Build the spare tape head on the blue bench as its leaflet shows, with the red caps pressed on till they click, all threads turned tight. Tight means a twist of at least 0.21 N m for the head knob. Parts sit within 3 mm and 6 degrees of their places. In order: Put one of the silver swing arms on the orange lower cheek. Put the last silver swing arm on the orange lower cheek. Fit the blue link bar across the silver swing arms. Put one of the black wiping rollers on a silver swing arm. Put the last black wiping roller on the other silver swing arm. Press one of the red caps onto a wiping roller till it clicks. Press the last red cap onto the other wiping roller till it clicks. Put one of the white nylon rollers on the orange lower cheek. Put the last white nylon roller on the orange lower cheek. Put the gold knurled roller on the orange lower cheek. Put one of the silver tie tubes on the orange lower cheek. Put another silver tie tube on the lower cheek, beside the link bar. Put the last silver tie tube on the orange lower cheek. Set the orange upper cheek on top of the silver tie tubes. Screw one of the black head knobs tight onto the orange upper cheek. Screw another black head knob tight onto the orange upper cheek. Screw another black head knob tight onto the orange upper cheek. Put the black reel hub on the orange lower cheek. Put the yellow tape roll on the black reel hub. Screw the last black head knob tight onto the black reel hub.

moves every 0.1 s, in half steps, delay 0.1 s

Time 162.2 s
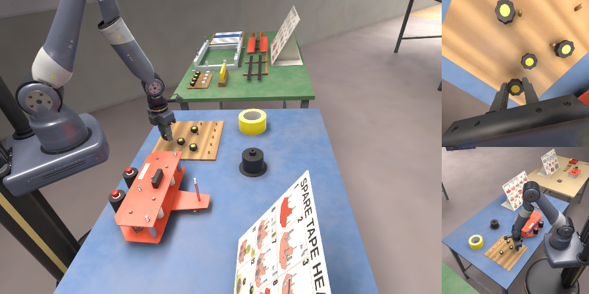C538 R428647464500600500574500433031e410508455

R506440426500494500500
R508450413500492500500
R507456406497492501500
R507458406497492501500
R509462407498490499500
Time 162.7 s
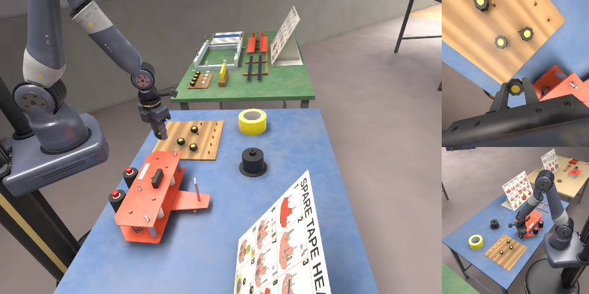C538 R430632442500600501578501438031e398496438

R508466404498490499500
R508472400497492501500
R509476398497492501500
R509480398498490499500
R510480396500490500500
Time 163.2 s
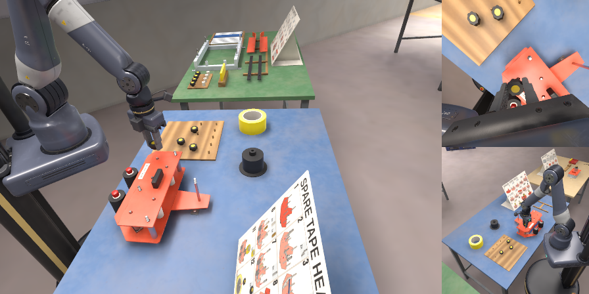C538 R433624416500600501583500445031e390492424

R510486396499490502500
R509492398497490501500
R510498396498492499500
R510500396498492499500
R509502398497490501500
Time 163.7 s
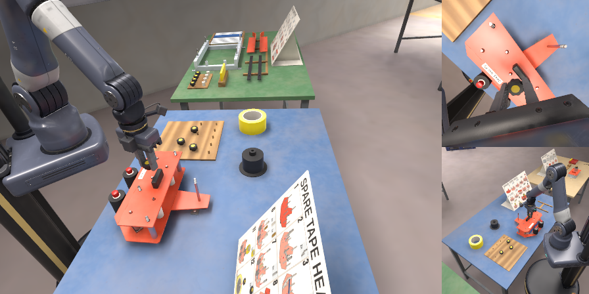C538 R435621387500600501588500452031e390494412

R509506398497490501500
R510510396498490499500
R510514401500492500500
R508512418500494500500
R505510439498494499500
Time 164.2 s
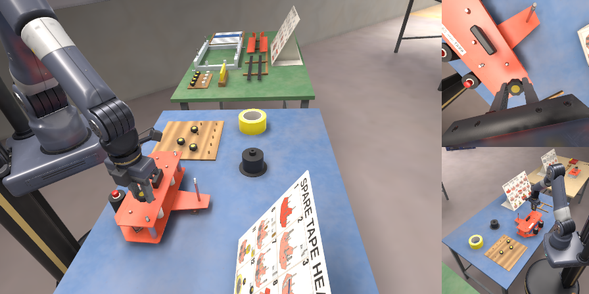C538 R438623360500600501592501460031e394501397

R502506467
hold
R500498500
hold
hold
hold
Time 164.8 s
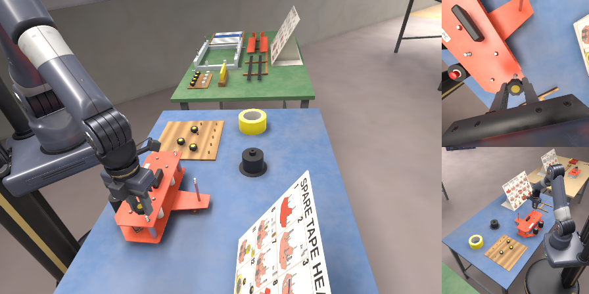C538 R438624354500600500592500462031e395504393

R500500504
hold
hold
hold
R501516503
R503530504
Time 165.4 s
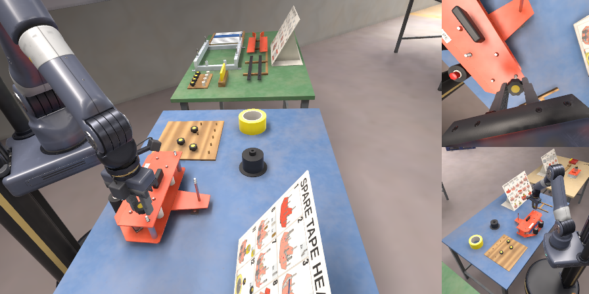C538 R438625354501600500592500462031e395504393

R501530503
R499520502
R499518502
R499514502
R499508502
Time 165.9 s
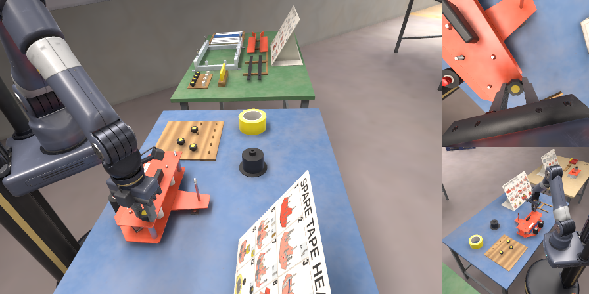C538 R439632355500600500592500462031e398507390

hold
R499500502500500500500
hold
R499500502500508500500
R499502502500544500500
R499502502500584500500
R499502502500602500500
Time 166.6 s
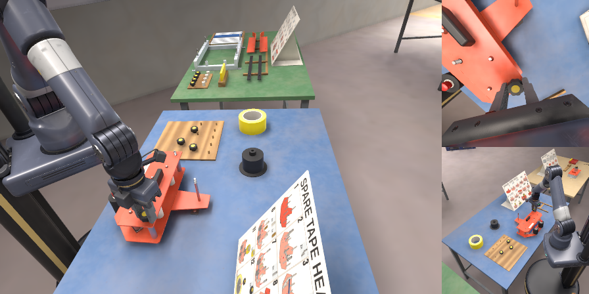C538 R439632355500600500586500449031e399508390

R499502502500604500500
R499502502500606500500
R499502502500606500500
R498502504500606500500
R498502504500604500500
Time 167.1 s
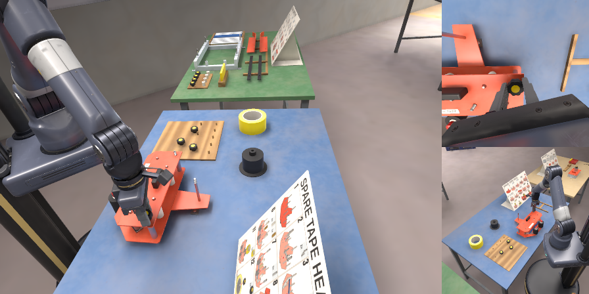C538 R439632354500600500504500400031e399508390

R500502504500606500500
R500502504500608500500
R500502504500606500500
R500502504500606500500
R500502504500606500500
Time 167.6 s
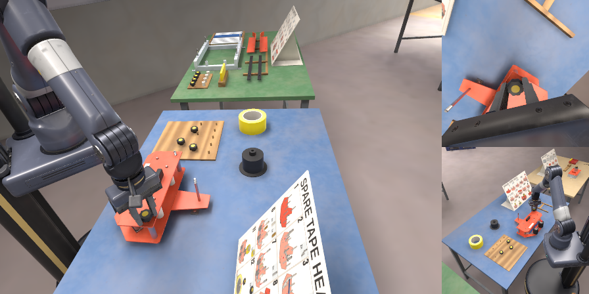C538 R439632354500600500419500442031e399508390

R500502504500608500500
R500502504500606500500
R500502504500608500500
R500502504500604500500
R502502505500606500500
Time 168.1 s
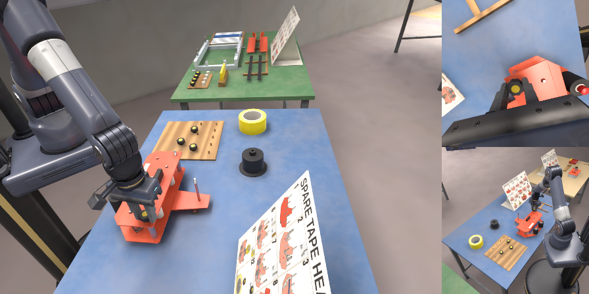C538 R438633354500600500407500538031e399508390

R502502505500606500500
R503502504500606500500
R503502504500604500500
R503502504500606500500
R503502504500606500500
